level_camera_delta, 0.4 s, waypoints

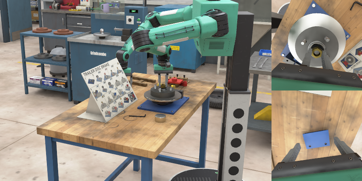R -88 768 2522, -1 100 -1, -100 -1 10, 104. L 169 673 2234, 0 100 -1, -100 0 -5, 29. Base. Camera 806, 0 30 95, 100 0 0

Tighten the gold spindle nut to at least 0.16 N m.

R500500500500500500500 L500500501500606499471 B500500500
